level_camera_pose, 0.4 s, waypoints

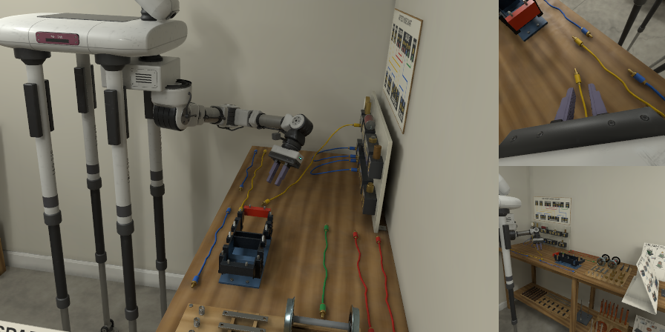R 111 649 1493, -42 77 -48, -76 -1 65, 25. Base. Camera 717, 1 37 93, 100 -4 0
R528662623458577452424499565025 B500500500

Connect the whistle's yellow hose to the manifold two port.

R522675613462577449420500560025
